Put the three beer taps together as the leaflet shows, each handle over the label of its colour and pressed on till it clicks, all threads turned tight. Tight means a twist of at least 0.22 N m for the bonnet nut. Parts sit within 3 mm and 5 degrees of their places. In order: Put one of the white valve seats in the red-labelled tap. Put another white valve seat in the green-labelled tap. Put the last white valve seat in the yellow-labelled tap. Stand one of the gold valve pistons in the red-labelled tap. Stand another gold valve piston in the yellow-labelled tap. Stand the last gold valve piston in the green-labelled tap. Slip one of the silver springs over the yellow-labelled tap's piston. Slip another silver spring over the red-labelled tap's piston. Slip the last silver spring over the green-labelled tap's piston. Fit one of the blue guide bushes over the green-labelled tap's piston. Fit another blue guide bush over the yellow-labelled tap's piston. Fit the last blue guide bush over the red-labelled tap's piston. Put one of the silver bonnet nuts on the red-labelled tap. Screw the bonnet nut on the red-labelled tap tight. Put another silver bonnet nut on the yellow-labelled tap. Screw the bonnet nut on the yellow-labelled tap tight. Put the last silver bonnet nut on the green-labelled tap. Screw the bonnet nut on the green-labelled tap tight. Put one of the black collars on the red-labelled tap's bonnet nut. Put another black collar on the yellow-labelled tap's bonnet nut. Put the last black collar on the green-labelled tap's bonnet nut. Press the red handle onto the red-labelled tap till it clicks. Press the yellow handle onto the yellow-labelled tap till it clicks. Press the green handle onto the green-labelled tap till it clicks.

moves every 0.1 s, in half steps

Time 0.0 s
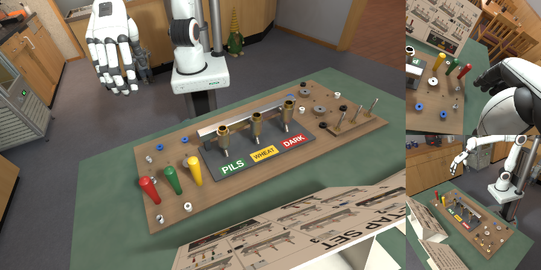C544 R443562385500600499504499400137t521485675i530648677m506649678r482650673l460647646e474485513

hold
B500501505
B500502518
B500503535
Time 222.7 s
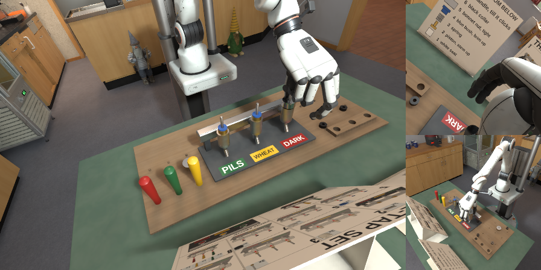C544 R563591365501600500548500412081t525510677i534612678m509612678r486558593l470555584e489489473

R518498461t503514500
R499498455t498514500
R475496460t495511500
R458498474t492505499
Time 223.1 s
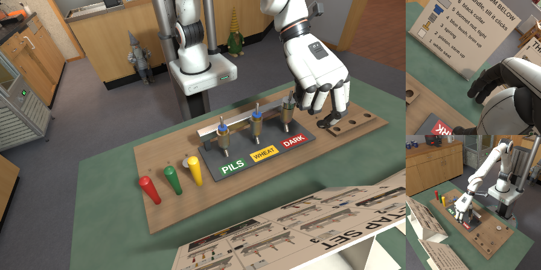C544 R562591356500600500547500412062t529529677i534612678m509612678r486558593l470555584e492492467

R450498496t490500499
R451500519t491494500
R467500536t493490501
R483502543t497488501
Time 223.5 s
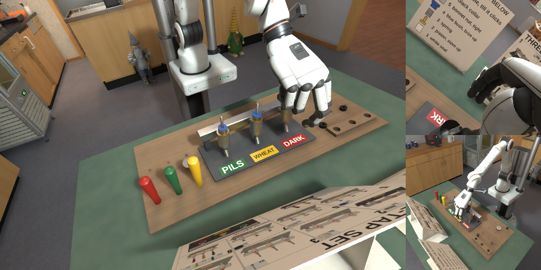C544 R554591359501600499548499412063t515528676i534612678m509612678r486558593l470555584e488490471

R495502532t501488501
Rt505490501
Rt507494501
Rt508497501
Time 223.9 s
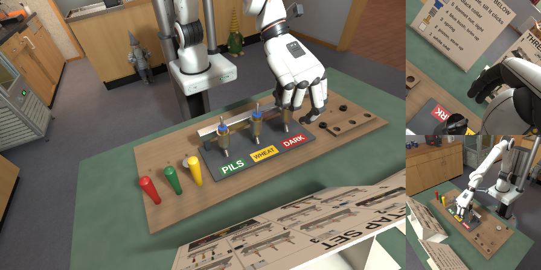C544 R553591362501600499548499412074t517517677i534612678m509612678r486558593l470555584e487489473

Rt508499500
Rt507501500
Rt507503500
Rt506505500
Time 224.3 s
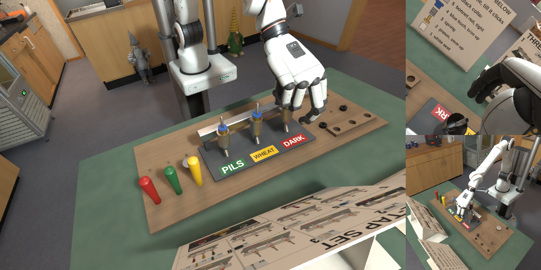C544 R553591362501600500548499412076t520515677i534612678m509612678r486558593l470555584e487489473

R501498506t507506500
R511498520t507507500
R523498532t507508500
R538498526t507509500
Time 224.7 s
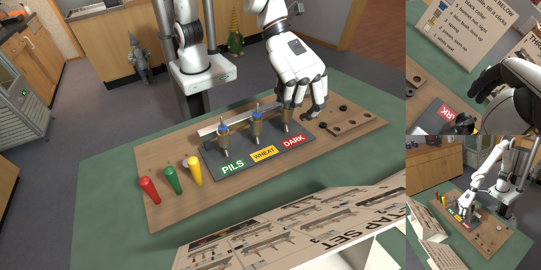C544 R556592366501600500548499412076t522515677i534612678m509612678r486558593l470555584e487488475

R545498509t507510500
R544498486t504511500
R534498470t500511500
R517498457t497509499
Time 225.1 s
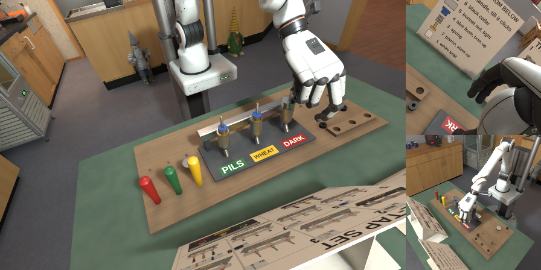C544 R565592363500600500548500412066t528525677i534612678m509612678r486558593l470555584e491490471

R496498452t495505499
R473498459t495501500
R454498475t495496500
R447498501t496493501
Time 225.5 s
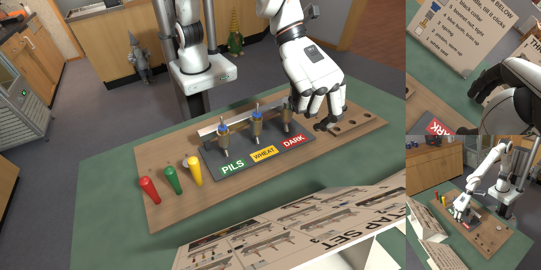C544 R560592355500600500548500412062t523529676i534612678m509612678r486558593l470555584e491492466

R452498523t497492500
R468500540t499489501
R486502550t501488501
R508500547t503491501
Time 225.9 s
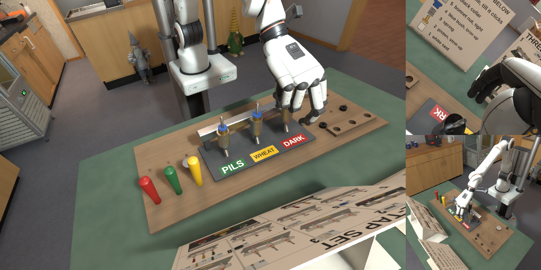C544 R553592362501600499548499412072t517518677i533612678m509612678r486558593l470555584e487489473

R525498540t505495500
R538498524t506499500
R545498509t506503500
R545498490t504506500
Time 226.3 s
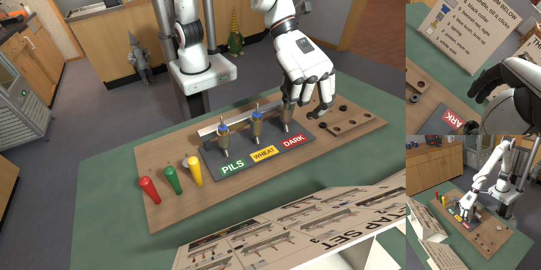C544 R561592366501600500548499412080t523511677i534612678m509612678r486558593l470555584e488489474

R535498472t502509500
R517498457t499510500
R495498450t497510500
R470498457t494507500
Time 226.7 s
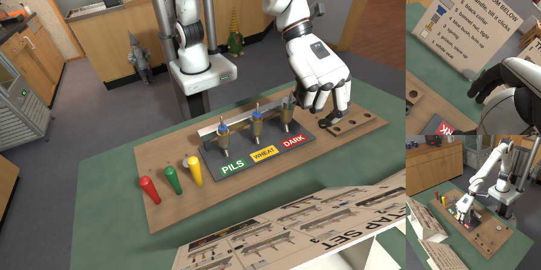C544 R564592357501600500547500412068t530523677i534612678m509612678r486558593l470555584e493492467

R453496471t490505499
R445498500t490498499
R450500523t493494500
R468498540t497493500
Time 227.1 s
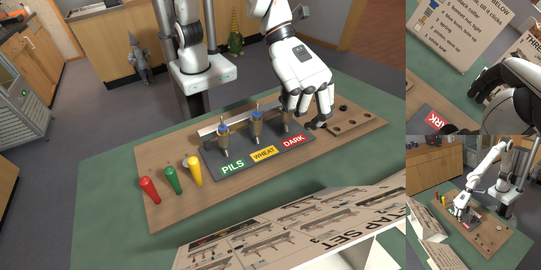C544 R554592358501600500548499412065t518526676i533612678m509612678r486558593l470555584e489490469

R486502548t500492501
R508500545t502494501
R518498543t505503501i500497500m500496500
R506494546t507501501i500491500m500494500
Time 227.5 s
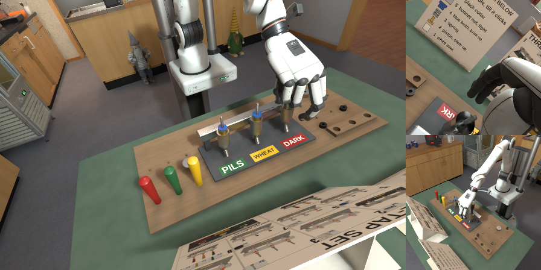C544 R555592367501600499548499412070t516520677i534611678m509610678r486558593l470555584e486488475

R487492544t506502500i500495500
R486492528i500495500m500494500
R494496510t501504500i500499500m500499500
Rt501509500i500498500m500498499r500500498l500500498
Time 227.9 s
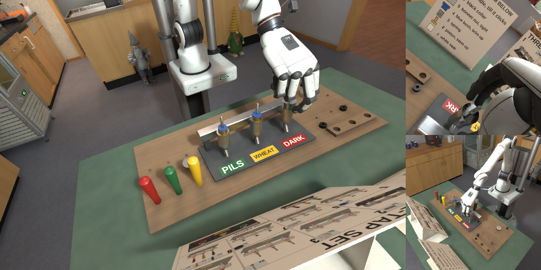C544 R553591372501600499548499412061t521523677i533604678m509604678r486558593l470555584e484486480

Rt500505500i500498500m500498500r500499500l500500501
Rt500505500i500498500l500500501
Rm500499500r500500501l500500501
Ri500498500m500498500r500500501
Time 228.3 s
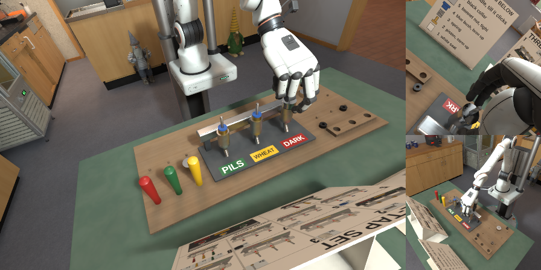C544 R553591372501600500548499412052t522529677i533602678m509602678r486557593l469555585e484486480

Rt500505500i500495500m500494500
Rt500505500i500495500m500495500
Rt500505500i500495500m500494500
Rt500505500i500495500m500494500
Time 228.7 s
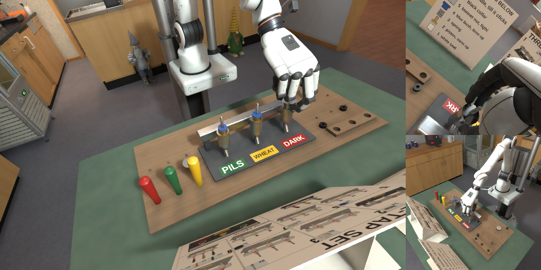C544 R553591372501600500548499412041t522534677i533596678m509596678r486557594l469555585e484486480

Rt500505500i500495500
Rt500505500i500495500m500494500
Rt499505500i500498500m500499500
Rt500505499i500497499m500497499r500500499
Rt501516496i499492498m499493497r500501497l501501497
